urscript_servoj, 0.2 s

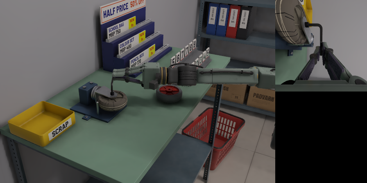R joints 114 86 -91 120 26 -3 150, 720 -317 114, 100 8 0, 0 0 100, 6. Torso joints 573. Base. Camera 563 602 559, 8 -87 -48, -100 -9 0
servoj([1.9841, 1.5056, -1.5803, 2.1025, 0.4552, -0.0479, 2.6255])
rq_move(243)
set_torso([0.573])
set_base([0.000, 0.000, 0.0000])

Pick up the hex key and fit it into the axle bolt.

servoj([1.9850, 1.4999, -1.5838, 2.1028, 0.4525, -0.0474, 2.6217])
rq_move(255)
